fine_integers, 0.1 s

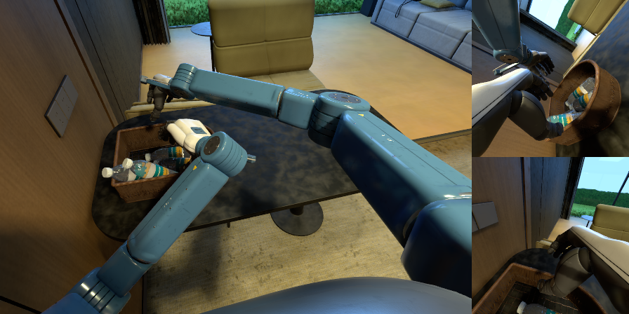R 971 97 985, 16 50 -85, 98 -1 18, 76, tips 21 18 177, 30 115 178, 5 115 178, -18 116 172, -39 118 155. L 708 15 972, 32 47 -82, -92 -6 -39, 78, tips 21 -17 176, 30 -116 178, 5 -117 178, -18 -125 173, -39 -120 155. Camera 138 -22 1516, 68 -17 -72, -25 -97 0
97122,9724,98535,-19527,-20262,-7184,7600,2128,1773,17659,2996,11491,17803,539,11515,17770,-1824,11579,17236,-3887,11800,15527,70848,1489,97204,-19386,16441,860,7801,2091,-1710,17645,3020,-11569,17767,532,-11714,17772,-1758,-12465,17285,-3903,-11989,15546

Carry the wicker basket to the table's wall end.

96686,8744,99005,-19416,-20284,-6986,7987,2139,1541,17656,2994,11689,17801,543,11705,17769,-1821,11770,17233,-3883,12004,15526,70853,1437,97993,-19399,16422,890,7978,2106,-1586,17642,3016,-11658,17766,535,-11707,17776,-1758,-12265,17285,-3889,-12125,15548
